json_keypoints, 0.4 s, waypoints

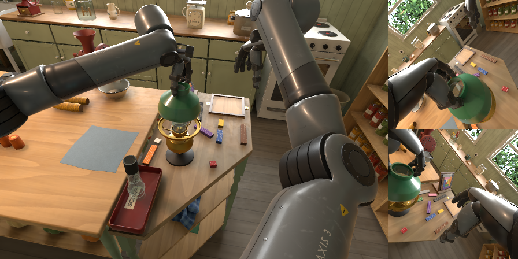R 761 -271 365, 1 0 -100, 88 48 1, 85, tips 17 -4 124, 28 97 125, 6 98 124, -17 98 121. L 724 -69 323, -1 0 -100, -98 20 1, 51, tips 17 -8 124, 26 -76 125, 6 -75 125, -14 -68 121. Camera 136 -209 663, 75 11 -65, 18 -98 4
{"right": {"points": [760.4, -270.9, 485.3, 715.2, -296.4, 364.9, 807.7, -245.7, 365.6], "thumb": [17.2, -4.3, 123.8], "index": [28.2, 97.5, 125.2], "middle": [5.6, 97.8, 124.3], "ring": [-17.1, 97.5, 121.2]}, "left": {"points": [726.0, -68.8, 443.1, 689.7, -62.0, 323.6, 759.2, -76.2, 322.7], "thumb": [17.0, -8.4, 123.6], "index": [26.2, -76.3, 124.8], "middle": [5.6, -75.3, 124.9], "ring": [-14.4, -67.8, 120.8]}}

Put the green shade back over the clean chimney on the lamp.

{"right": {"points": [760.8, -271.4, 485.0, 714.7, -296.8, 365.0, 807.1, -246.4, 365.0], "thumb": [17.3, -4.2, 123.8], "index": [28.1, 97.4, 125.3], "middle": [5.6, 96.9, 125.1], "ring": [-17.2, 97.4, 120.6]}, "left": {"points": [725.4, -68.9, 386.1, 696.6, -63.6, 266.3, 752.1, -74.9, 265.9], "thumb": [19.8, -37.4, 118.7], "index": [25.3, -58.8, 120.9], "middle": [5.6, -64.2, 121.8], "ring": [-14.8, -67.7, 120.8]}}
